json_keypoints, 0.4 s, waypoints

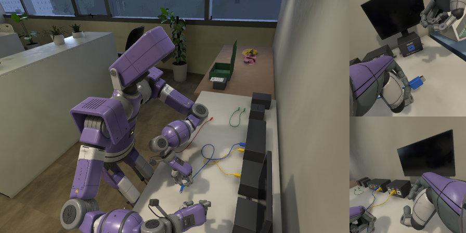R 460 -242 140, -10 79 -60, 94 28 21, 9, tips 17 30 107, 18 64 108, 6 44 74, -10 40 67. L 370 -138 59, 11 -20 -97, -99 -11 -9, 0, tips 17 -37 106, 19 -52 108, 7 -45 63, -10 -43 56. Base. Camera 574 -650 817, -33 75 -57, 93 36 -6
{"right": {"points": [472.1, -336.8, 211.6, 446.1, -245.7, 136.6, 473.3, -237.5, 142.7], "thumb": [17.1, 29.7, 106.6], "index": [17.6, 63.8, 108.0], "middle": [6.3, 43.7, 74.1], "ring": [-10.2, 40.2, 66.5]}, "left": {"points": [356.8, -113.8, 175.6, 360.2, -138.8, 57.8, 380.0, -136.6, 59.6], "thumb": [17.4, -36.6, 106.4], "index": [18.9, -52.3, 108.5], "middle": [6.7, -44.7, 62.9], "ring": [-10.2, -43.1, 55.6]}, "base": [0.0, 0.0, 0.000]}

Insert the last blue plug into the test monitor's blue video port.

{"right": {"points": [472.0, -337.0, 211.6, 446.0, -245.9, 136.5, 473.2, -237.6, 142.7], "thumb": [17.2, 29.7, 106.6], "index": [17.5, 63.5, 107.9], "middle": [6.2, 43.7, 74.3], "ring": [-10.2, 40.2, 66.7]}, "left": {"points": [414.0, -98.0, 190.6, 396.8, -155.4, 86.1, 414.7, -148.0, 81.0], "thumb": [20.6, -55.4, 93.8], "index": [23.4, -34.6, 94.7], "middle": [6.7, -44.8, 62.8], "ring": [-10.2, -43.1, 55.5]}, "base": [0.1, 0.0, 0.000]}
